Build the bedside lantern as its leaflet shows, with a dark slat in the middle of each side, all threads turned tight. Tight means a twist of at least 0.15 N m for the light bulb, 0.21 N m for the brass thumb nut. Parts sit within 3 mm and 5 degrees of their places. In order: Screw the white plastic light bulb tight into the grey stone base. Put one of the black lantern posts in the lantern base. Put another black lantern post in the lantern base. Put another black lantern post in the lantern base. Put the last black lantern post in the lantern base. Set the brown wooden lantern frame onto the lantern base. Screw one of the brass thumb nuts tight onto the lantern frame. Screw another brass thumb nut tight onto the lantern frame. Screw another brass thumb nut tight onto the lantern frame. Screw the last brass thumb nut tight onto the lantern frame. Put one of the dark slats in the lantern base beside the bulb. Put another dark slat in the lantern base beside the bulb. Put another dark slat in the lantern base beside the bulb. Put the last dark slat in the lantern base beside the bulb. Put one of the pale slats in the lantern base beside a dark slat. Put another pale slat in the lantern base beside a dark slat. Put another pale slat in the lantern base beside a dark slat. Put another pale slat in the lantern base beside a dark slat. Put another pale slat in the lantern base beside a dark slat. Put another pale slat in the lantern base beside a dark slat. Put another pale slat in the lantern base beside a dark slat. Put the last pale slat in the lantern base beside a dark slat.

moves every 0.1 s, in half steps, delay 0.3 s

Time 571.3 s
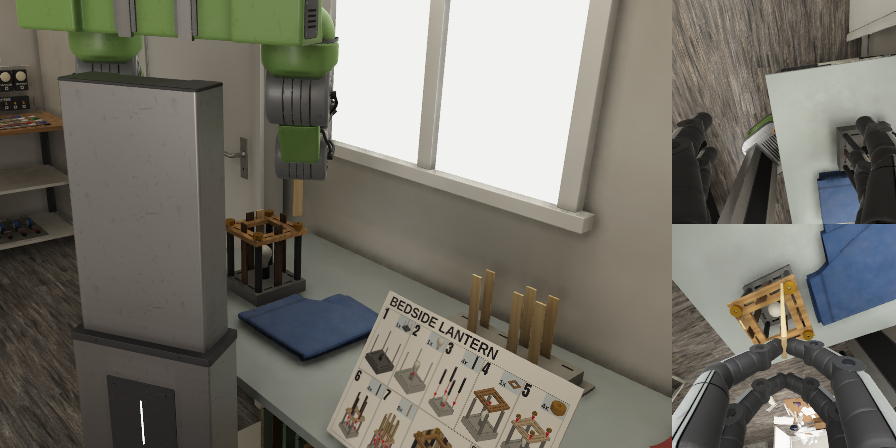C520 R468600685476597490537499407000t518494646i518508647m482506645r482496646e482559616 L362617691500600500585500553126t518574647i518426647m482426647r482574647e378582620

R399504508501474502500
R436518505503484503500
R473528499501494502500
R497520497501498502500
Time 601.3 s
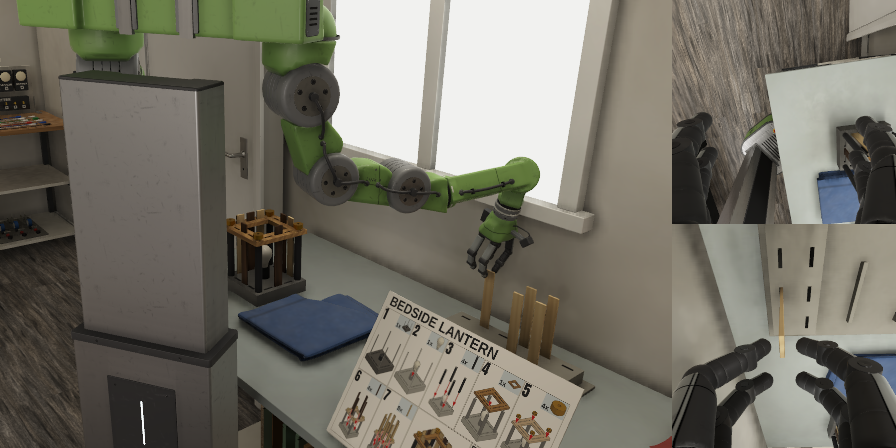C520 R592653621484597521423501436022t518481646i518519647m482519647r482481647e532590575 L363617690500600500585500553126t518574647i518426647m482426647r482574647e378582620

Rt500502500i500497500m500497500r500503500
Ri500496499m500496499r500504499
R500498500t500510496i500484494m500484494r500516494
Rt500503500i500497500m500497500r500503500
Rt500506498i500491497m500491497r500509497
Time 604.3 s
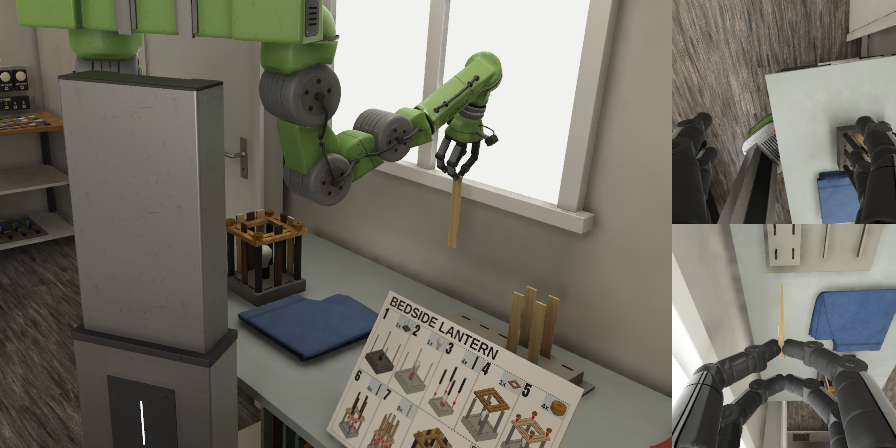C520 R568599642485597520424502435000t518491644i518506644m482505643r482495643e523566583 L362617691500600500585500553126t518574647i518426647m482426647r482574647e378582620

R392498561
R390498560
R389498555500500503500
R389498555
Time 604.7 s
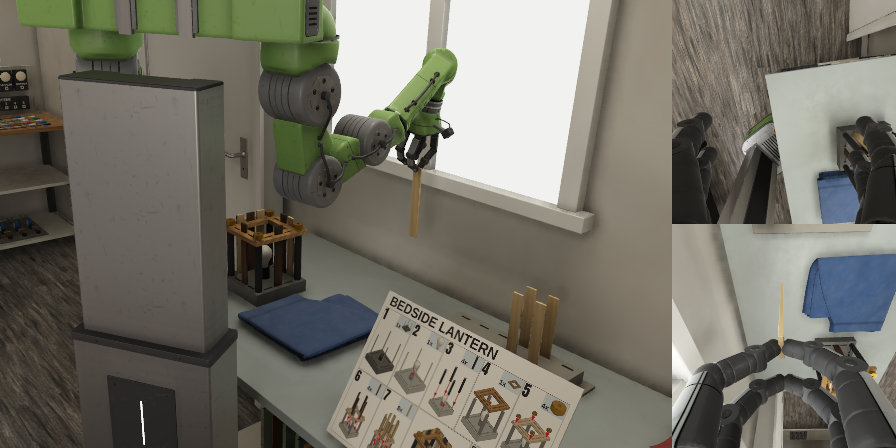C520 R545600657484597519424501435000t518491644i518506644m482505643r482495643e513570589 L363617690500600500585500553126t518574647i518426647m482426647r482574647e378582620

R389498555
R389500555
R391498554
R391498554501498502500
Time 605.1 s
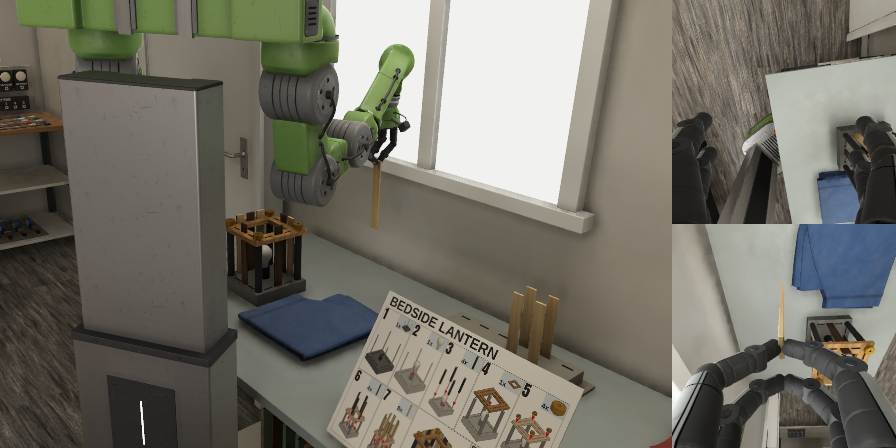C520 R521599670484597519424500435000t518491644i518506644m482505643r482495643e503574595 L362617691500600500585500553126t518574647i518426647m482426647r482574647e378582620

R389498555
R391498557
R392498556
R392498556501500502500
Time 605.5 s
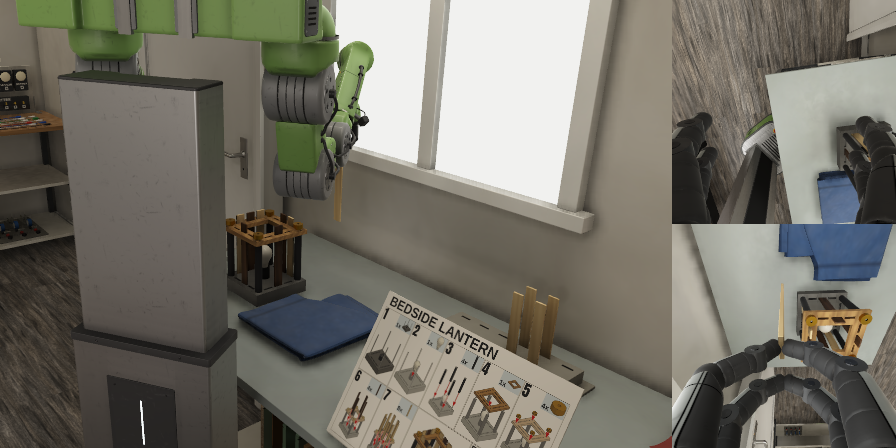C520 R493600685483597519425500434000t518491644i518506644m482505643r482495643e492577607 L362617691500600500585500553126t518574647i518426647m482426647r482574647e378582620

R394498554
R400498552501500502500
R414502544
R447516527
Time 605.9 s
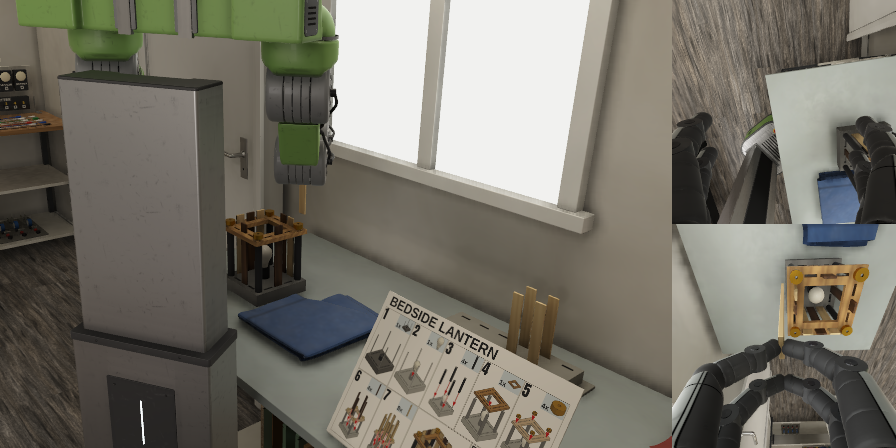C520 R469600698483597518425499434000t518491644i518506644m482505643r482495643e481575618 L362617691500600500585500553126t518574647i518426647m482426647r482574647e378582620

R478528511
R498520501
R505506496
hold
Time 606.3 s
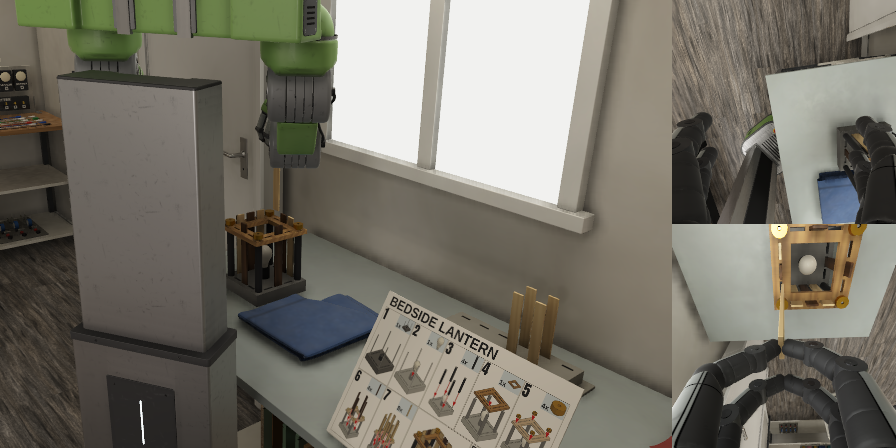C520 R456603705483597518425499434000t518491644i518506644m482505643r482495643e474574623 L362617691501600500585500553126t518574647i518426647m482426647r482574647e378582620

hold
hold
hold
hold
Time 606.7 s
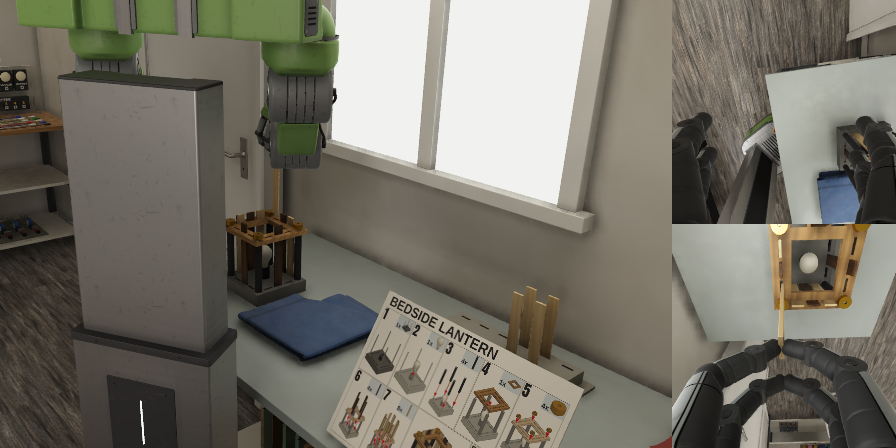C520 R456604705483597519425499434000t518491644i518506644m482505643r482495643e474575623 L362617691501600500585500553126t518574647i518426647m482426647r482574647e378582620

R505498493
hold
hold
hold
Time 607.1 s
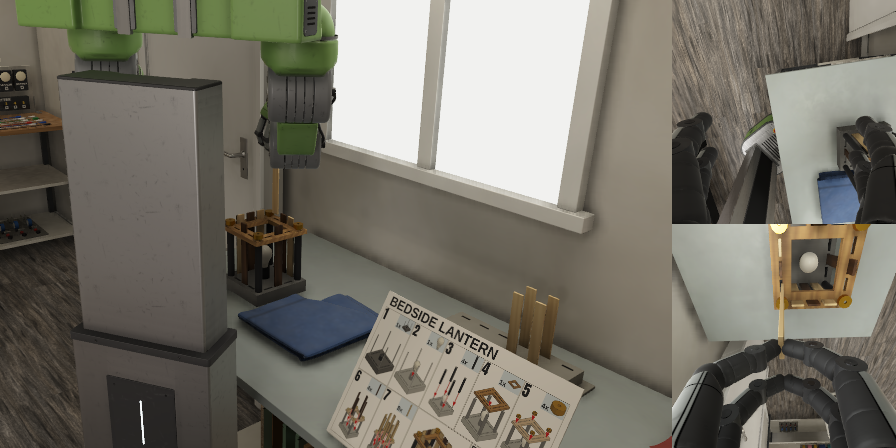C520 R456604705483597519425499434000t518491644i518506644m482505643r482495643e474575623 L362617691501600500585500553126t518574647i518426647m482426647r482574647e378582620

hold
R500500497
R500504497
R502506496502500499500
R503508495
